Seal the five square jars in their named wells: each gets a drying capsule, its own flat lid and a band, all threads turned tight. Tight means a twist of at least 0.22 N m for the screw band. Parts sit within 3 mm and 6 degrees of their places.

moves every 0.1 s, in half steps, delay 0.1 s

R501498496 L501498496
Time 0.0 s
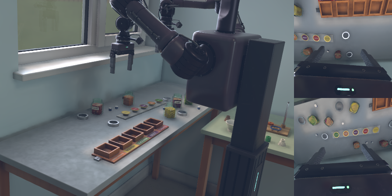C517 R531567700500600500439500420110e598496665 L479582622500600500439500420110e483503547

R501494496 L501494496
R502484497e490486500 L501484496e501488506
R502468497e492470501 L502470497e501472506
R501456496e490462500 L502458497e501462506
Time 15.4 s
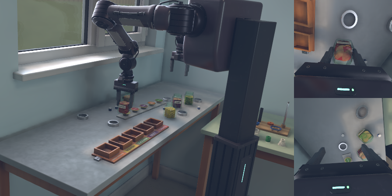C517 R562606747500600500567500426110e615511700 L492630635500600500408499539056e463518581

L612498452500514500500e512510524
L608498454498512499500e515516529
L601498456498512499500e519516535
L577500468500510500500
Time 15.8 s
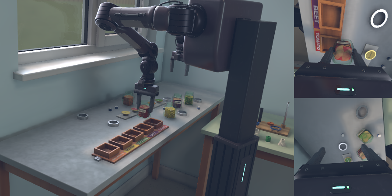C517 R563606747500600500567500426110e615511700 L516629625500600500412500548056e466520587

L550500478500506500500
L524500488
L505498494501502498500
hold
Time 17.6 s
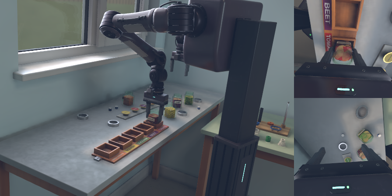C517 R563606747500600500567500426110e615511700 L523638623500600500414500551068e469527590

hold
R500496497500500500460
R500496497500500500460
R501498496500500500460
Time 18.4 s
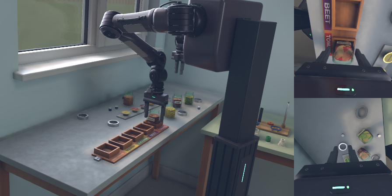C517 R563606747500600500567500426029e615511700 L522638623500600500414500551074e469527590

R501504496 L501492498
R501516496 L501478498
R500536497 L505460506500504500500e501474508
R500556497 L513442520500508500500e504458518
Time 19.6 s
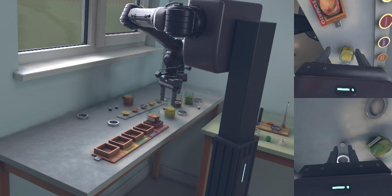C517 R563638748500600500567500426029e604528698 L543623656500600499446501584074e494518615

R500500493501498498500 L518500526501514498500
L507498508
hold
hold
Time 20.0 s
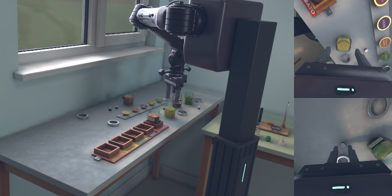C517 R562639748501600500568500426029e603529698 L546624661501600500454501589074e498519617

hold
hold
hold
R504496495
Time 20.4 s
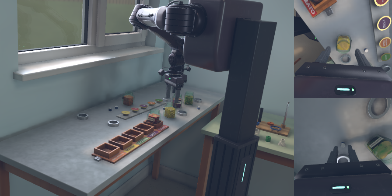C517 R563639748501600500568500426029e603529698 L546624661501600500454500589074e498519617

hold
R502496497
hold
R501498496
R501500496 L500502497
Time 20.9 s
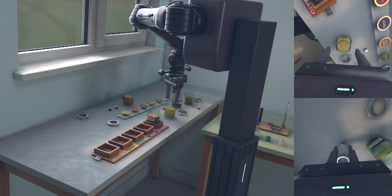C517 R563639748501600500568500426029e604528698 L546624661501600500454500589074e498519617

R501512496 L498524499502500501500
R499524494 L498546499502502501500
R498524496 L498554499e511548498
R500518497 L498552499e508562493
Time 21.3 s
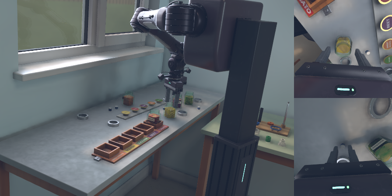C517 R563643748501600500568499426029e601532697 L546632661500600500455500589074e500525617

R501508496 L498544496e506556492
L499530494e508534496
L500514497e507512500
Le506506502
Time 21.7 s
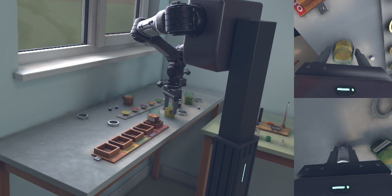C517 R563645748501600500568500426029e600533697 L546640661500600500455500589074e501533616

L500498497
hold
hold
hold
R501498496500500503483 L500498497500500500471
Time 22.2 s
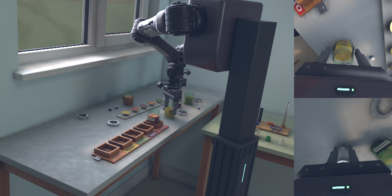C517 R563645748501600500568500426029e600533697 L546640661500600500455500589074e500533616

hold
R504496495500500500500
hold
hold
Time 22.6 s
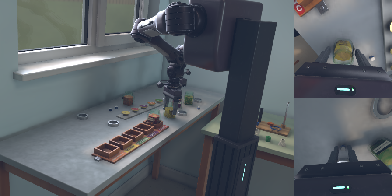C517 R563645748500600500568500426020e601533697 L546640661500600500455500589071e500533616

R499498494500500500495
hold
hold
R502488494 L500490497
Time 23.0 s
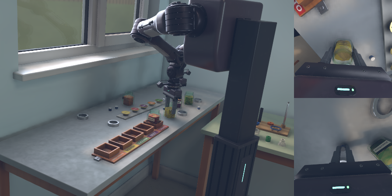C517 R563645748500600500568500426015e601533697 L546640661500600500455500589056e500533616

R500474493 L499476494
R496454482 L494458485500498500500
R491434463501498498500 L484440468500494500500
R485422441500496500500 L472430451500492500500
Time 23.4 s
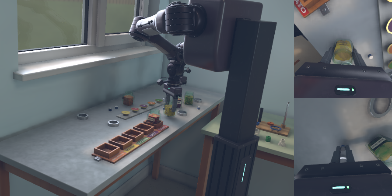C517 R562638745500600500568500426015e608526699 L545633659500600500453500589056e495529614

R478422423498496499500 L463432434500490500500
R474432409498494499500e529462505 L457436424500488500500e434464455
R470446401498492499500e519470502 L455438423500488500500e439458451
R467464395500492500500e504484501 L452448418497488500500e444442452
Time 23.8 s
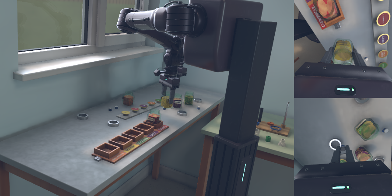C517 R557623731500600500570500429015e616518700 L538620647500600501447499585056e483522607

R465484388500494500500e490496500 L450466411497486500500e442456444
R465496381498492499500 L446484406498484499500e441478425
R462500375498492499500 L442498401500484500500
R459500376500492500500 L439508398500484500500
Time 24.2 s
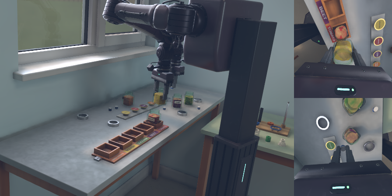C517 R549619703500600500575500434015e613517700 L525612626500600501437500578056e466513587

R461500377500492500500 L440514397498484499500
R463500376499492502500 L444518399497484500500
R462500378499492502500e428514488 L446522403499486502500
R464502379500490500500e418514483 L446528403500486500500
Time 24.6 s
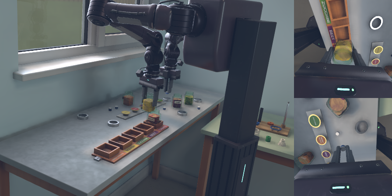C517 R540619676500600500579501438015e600520699 L511616603500600500428500569056e457515561

R464502379500490500500e411516475 L444530405500484500500e497522342
R462500378500492500500e408518465 L444530405500484500500e520530332
R462500378497492500500e403508456 L446530403499484502500e541522335
R464500382497492500500e400496446 L446528406499484502500e557506350
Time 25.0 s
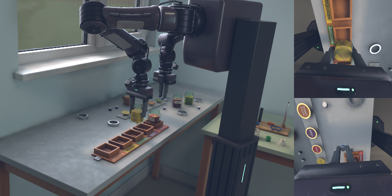C517 R531620648500600500583500444015e580523691 L499623582500600500420500560056e461520524

R466500386500492500500e406502438 L448528407499486502500e565490369
R474502405500494500500e428514443 L457522424502488501500
R483500434499496502500e452502458 L470514447502490501500
R491498466499496502500e469492471 L485508473
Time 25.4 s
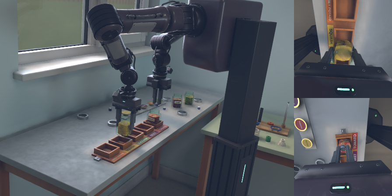C517 R524620627500600500586500448015e565524681 L488628565500600500415500553056e472518504

R497500490 L496502492
hold
R504500501
hold
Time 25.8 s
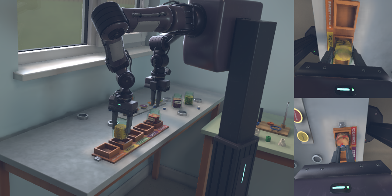C517 R522620622500600500586500450015e562523678 L486630561500600500414500551056e475517500

hold
hold
R503500502 L506498502
hold
